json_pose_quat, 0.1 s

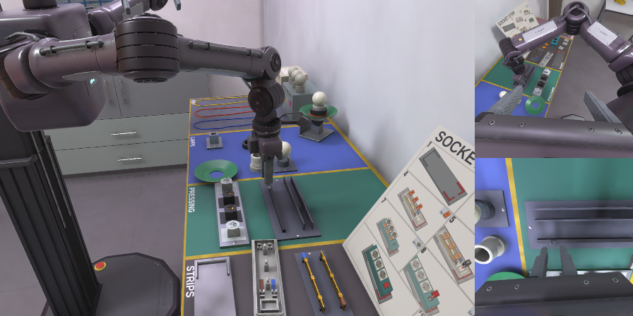R 556 -217 873, 0 0 -100, 4 -100 0, 21. L 320 -26 1271, 17 -75 -64, -97 -22 0, 110. Base. Camera 396 -962 1347, 10 87 -48, 99 -14 -5
{"right": {"position": [0.556, -0.217, 0.873], "rotation": [0.002, 1.000, 0.021, -0.001], "gripper": 0.021}, "left": {"position": [0.320, -0.026, 1.271], "rotation": [0.264, 0.709, -0.564, 0.331], "gripper": 0.110}, "base": [0.000, 0.000, 0.000]}

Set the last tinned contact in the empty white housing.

{"right": {"position": [0.566, -0.213, 0.857], "rotation": [0.002, 1.000, 0.024, 0.000]}, "left": {"position": [0.319, -0.026, 1.271]}}
